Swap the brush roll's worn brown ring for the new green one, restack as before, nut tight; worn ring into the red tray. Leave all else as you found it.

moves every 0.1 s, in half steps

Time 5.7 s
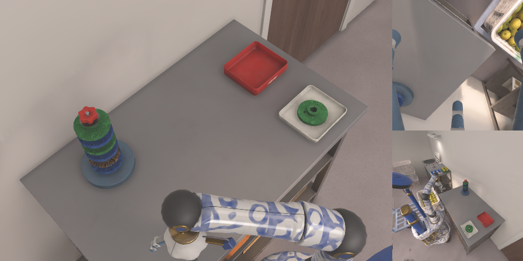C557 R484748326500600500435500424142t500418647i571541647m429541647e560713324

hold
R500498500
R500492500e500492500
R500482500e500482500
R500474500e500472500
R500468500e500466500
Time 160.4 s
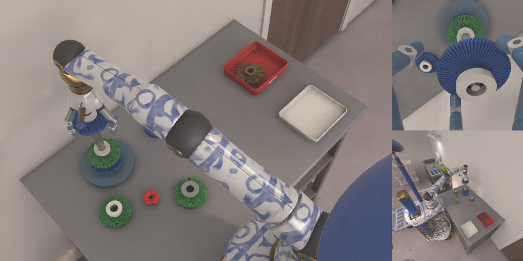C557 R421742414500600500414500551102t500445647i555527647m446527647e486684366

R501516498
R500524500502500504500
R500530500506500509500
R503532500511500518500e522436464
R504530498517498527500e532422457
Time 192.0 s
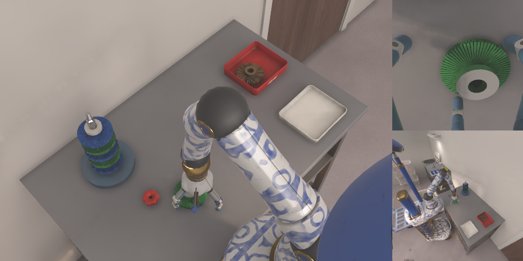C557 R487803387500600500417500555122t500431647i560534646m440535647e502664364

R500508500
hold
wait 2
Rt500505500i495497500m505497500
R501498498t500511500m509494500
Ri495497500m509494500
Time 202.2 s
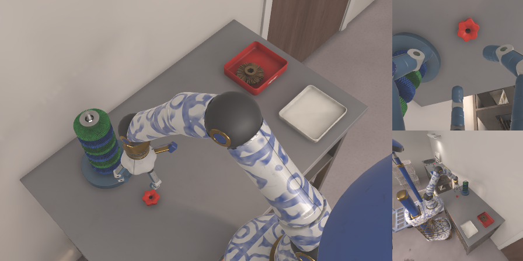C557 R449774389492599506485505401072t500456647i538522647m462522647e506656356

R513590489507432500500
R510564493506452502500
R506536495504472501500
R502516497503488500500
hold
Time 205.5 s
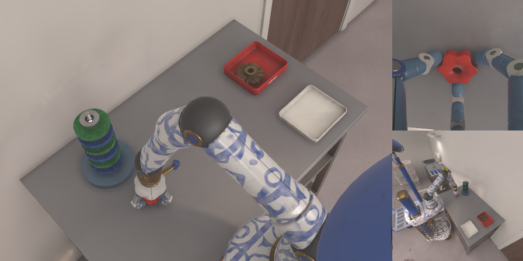C557 R452803387490599507515509402045t500469646i527515646m474515646e495671364

R500454500
R499432502m511493496
R495414506e540452480
R488404509e541452478
R482398514e540458480
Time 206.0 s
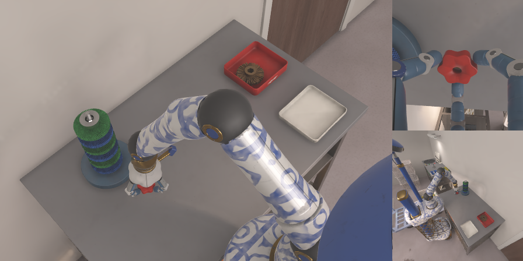C557 R450782388489599508515509402045t500469646i527515646m474515646e504660360

R479394519e537464483
R476392522e535470483
R473390523e529476484
R473392523e522482487
R473392523e517486490
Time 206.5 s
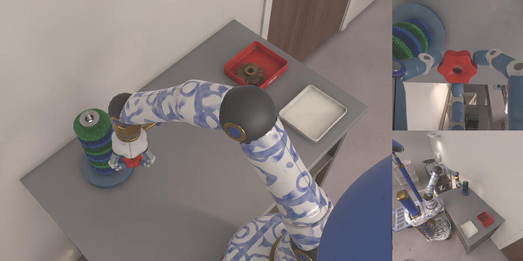C557 R444753394489599507515509402045t500469646i527515646m474515646e512652355

R473396523e509492494
R468400526
R457416538
R444434548
R433458557
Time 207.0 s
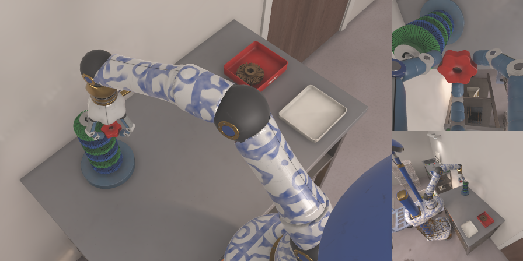C557 R433730403490599507516508402045t500469646i527515646m474515646e510655357

R428476561
R428492561
R434504556
R449510542i488495496
R467510528
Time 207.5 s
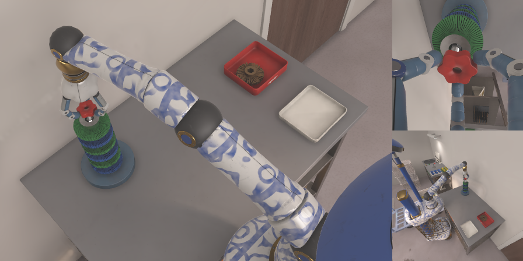C557 R417729416490599506516508402045t500469646i527515646m474515646e492679368

R484510515
R494508505
R497506500
hold
hold
hold
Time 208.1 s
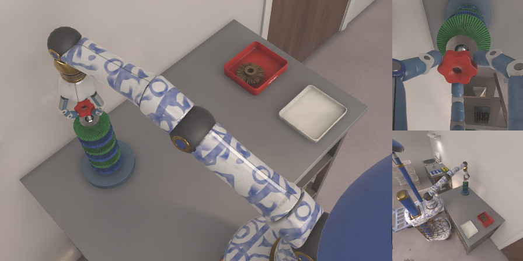C557 R415730417490599507516509402045t500469646i526515646m474515646e488685370

R501502498
R501506498
R503510500
R503512500
R501510498
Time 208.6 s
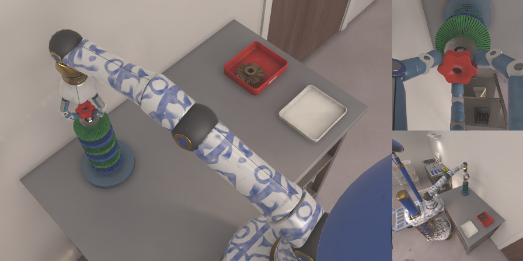C557 R416732417490599507516509402045t500469646i526515646m474515646e490683369

R500508500
hold
hold
hold
R500504500
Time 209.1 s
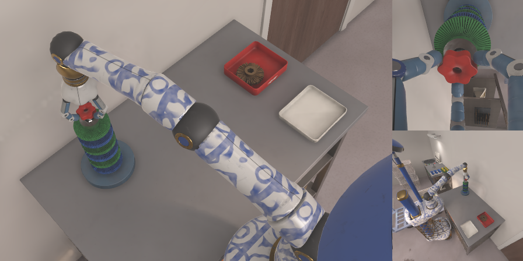C557 R416733417490599507516509402045t500469646i526516646m474515646e490682369

R500508500
R500512500
R500512500
R500510500
R500506500
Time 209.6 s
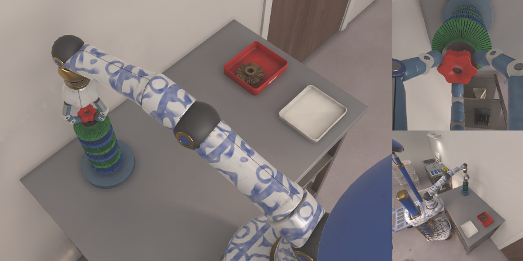C557 R416736417490599507516509402045t500469646i527515646m474515646e490682369

hold
hold
R497504500495548504500t500510496i486493495m514493494
R498504499490594507500t500514495i483491493m518491492
R500504500488612509500i481491493m518490492
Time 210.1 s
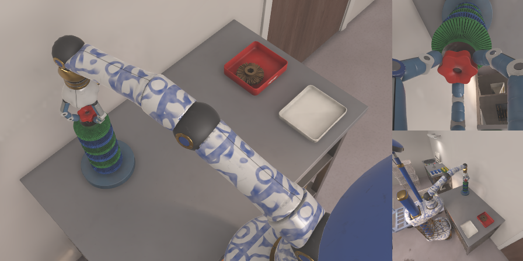C557 R416736417489599507482505402045t500470646i527515646m475516646e490681369

R500504500487614508500m518489492
R498502499487616508500i481492493
R498502499488616509500
R498502499487616511500
R498502499487616511500
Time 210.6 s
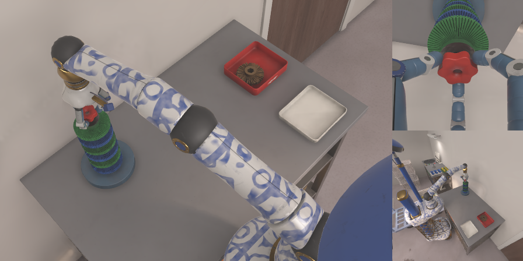C557 R416736417490599507406493467044t500471645i526514646m474516646e489682367

R497502500487616511500t500512496i481493493m519487491
R497500500487616511500
R498500499487614511500
R497502500489614512500
R497502500490614510500
